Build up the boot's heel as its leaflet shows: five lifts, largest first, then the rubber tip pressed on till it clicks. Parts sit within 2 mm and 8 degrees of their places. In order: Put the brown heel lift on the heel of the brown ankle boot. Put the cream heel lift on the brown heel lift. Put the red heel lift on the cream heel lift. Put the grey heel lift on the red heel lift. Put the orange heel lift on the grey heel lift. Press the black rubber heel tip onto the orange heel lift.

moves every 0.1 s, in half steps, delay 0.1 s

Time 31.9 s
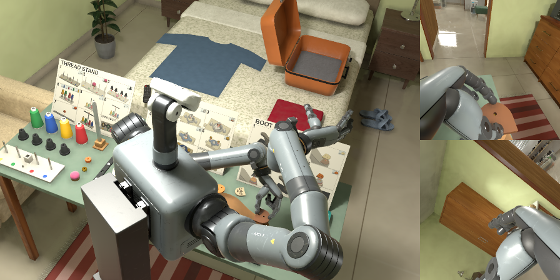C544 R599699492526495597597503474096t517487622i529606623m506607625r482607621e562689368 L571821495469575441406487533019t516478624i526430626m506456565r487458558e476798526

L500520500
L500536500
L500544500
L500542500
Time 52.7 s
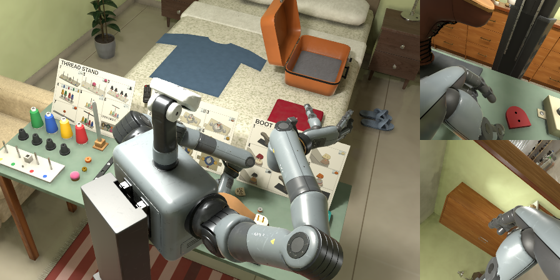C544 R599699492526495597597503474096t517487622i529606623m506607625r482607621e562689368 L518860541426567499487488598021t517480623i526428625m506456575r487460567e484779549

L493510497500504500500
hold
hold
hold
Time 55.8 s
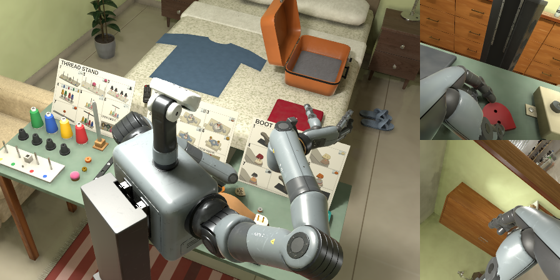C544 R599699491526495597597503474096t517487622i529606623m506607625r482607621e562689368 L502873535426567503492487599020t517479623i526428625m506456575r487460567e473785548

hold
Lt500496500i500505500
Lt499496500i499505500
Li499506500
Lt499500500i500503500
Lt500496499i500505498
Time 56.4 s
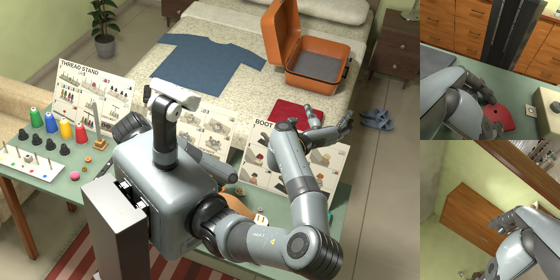C544 R599699491526495597597503474096t517487622i529606623m506607625r482607621e562689368 L502873535425567503492487599016t517476624i525432625m506456575r487460567e473785548

Lt500491498i499510497m500500497r500500497
Lt501487497i499513496
Lm500500497r500500497
Lm500500497r500500497
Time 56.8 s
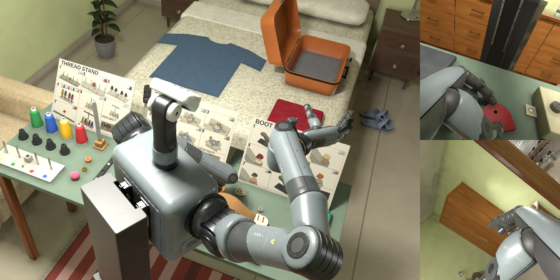C544 R599699491526495597597503474096t517487622i529606623m506607625r482607621e562689368 L502873535425567503492487599016t517477623i525433625m506456571r487460563e473785548

Lm500500497r500500497
Lm500500497r500500497
hold
L500502500m500500497r500499497
L500484500
L504462502500498500500t501489498i499511497m500500497r500499498
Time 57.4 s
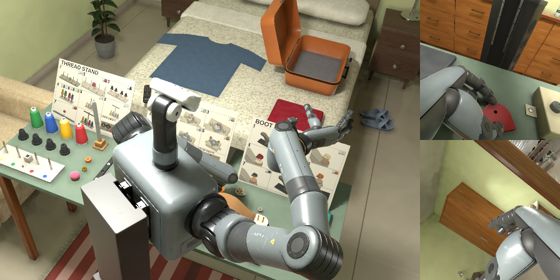C544 R599699491526495597597503474096t517487622i529606623m506607625r482607621e562689368 L502872535425567503492487599016t516477623i525433625m506456567r487459559e472784549

L525450512501490502500t501493499i499507498m500500497r500499498
L550446522499482503500t501495499i499506498m500499498r500499499e519472521
L573446526499474506500m500499500r500499500e539474512
L586448524498470508500m500500501r500500501e550478503
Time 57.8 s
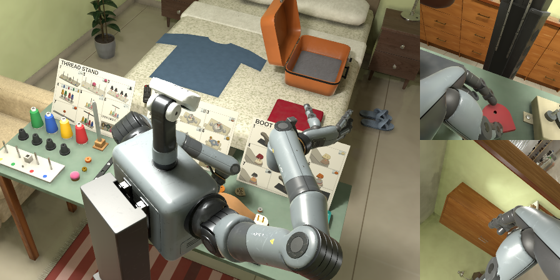C544 R598699492526495597597503475096t517487622i529606623m506607625r482607621e562689368 L507862537425566498485486598016t516477623i525433625m506456564r487458557e472780552

L586450517498466508500e550480500
L585448513500466507500m500500501
L584444507499466506500
L581444499498464504500
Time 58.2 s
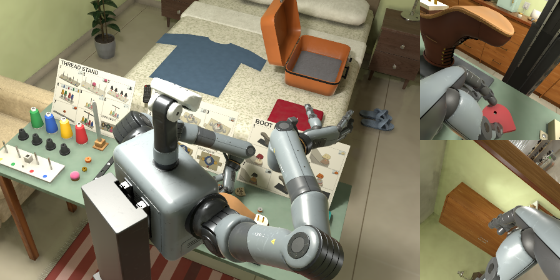C544 R599699492526495597597503474096t517487622i529606623m506607625r482607621e562689368 L526850541424562479463486592016t516477623i525433625m506456565r487458558e483776551

L581444492498464504500r500500501
L580444487498464504500t501492499i499507499
L579446478500464500500t502494499i500505499
L578448472502464499500t502493499i500507499
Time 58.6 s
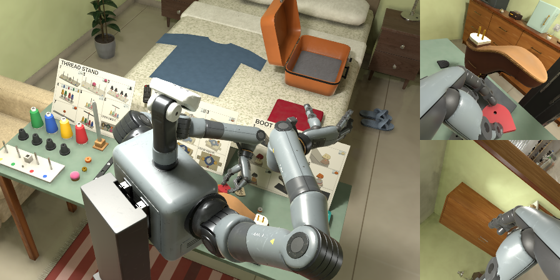C544 R599699492526495597597503474096t517487622i529606623m506607625r482607621e562689368 L544837538431559458440486579016t516477623i525433625m506455565r487458558e490772551

L575448464502466496500t502491499i500508498m500500499r500500499e481486518
L572450457506466491500t501490498i499510497r500500498e477488523
L569456445509466489500t501489498i499511497m500500498e468492521
L564462438513468487500t502487497i499512496r500499499
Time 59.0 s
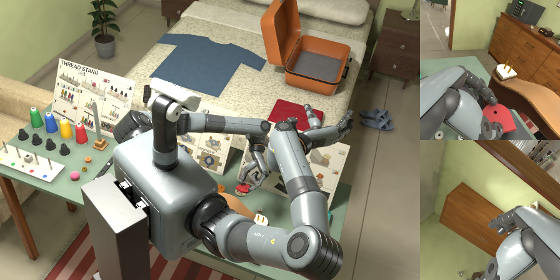C544 R599699492526495597597503475096t517487622i529606623m506607625r482607621e562689367 L561825530445562444422486561016t516477624i525433625m506455565r487458558e487770554

L558468432517472486500i499513496
L551474432519476485500
L540484442517482486500
L526492456515488490500
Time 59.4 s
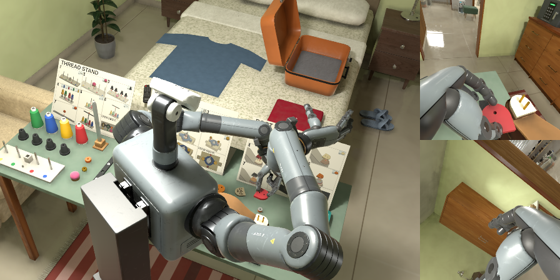C544 R599699491526495597597503475096t517487622i529606623m506607625r482607621e562689368 L576817515465574443409488540016t515477624i525433625m506455563r486457557e483769557

L512498475508494494500t502489498i499511497
L503502491t502493498i499507498
Lt502494499i500505499m500500501
Lr500501501
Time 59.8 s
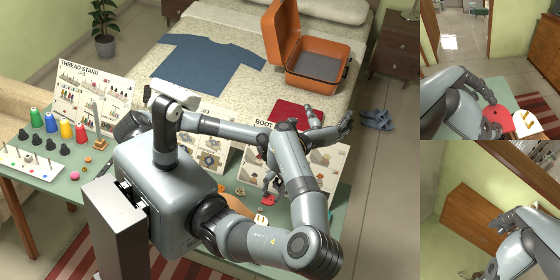C544 R599699491526495597597503474096t517487622i529606623m506607625r482607621e562689368 L578816511469578446407489536016t515477624i525433625m506455563r486457557e483769557

L499502498m500500502
L491502482500498500500
L481506465498496501500
L474508450498496501500e480502506
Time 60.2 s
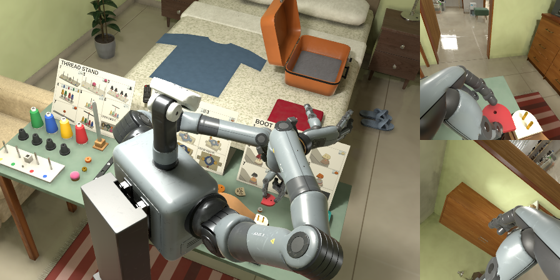C544 R599699492526495597597503474096t517487622i529606623m506607625r482607621e562689368 L577816508470578445407489535016t516476624i525433625m506455565r487458558e481770557

L472508447499496503500
L474508450498496504500
L478512457497496502500
L489514476r500500501
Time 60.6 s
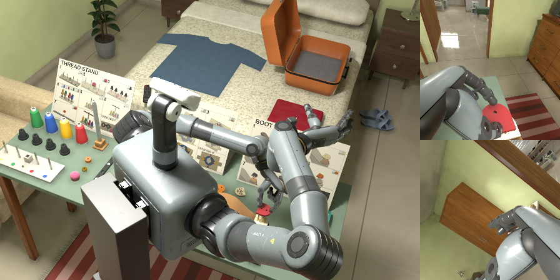C544 R598699491526495597597503475096t517487622i529606623m506607625r482607621e562689368 L572818497470577443406487532016t516476624i525433625m506455565r487458558e477772557

L494516492
L500516500
L501512502
L500508500
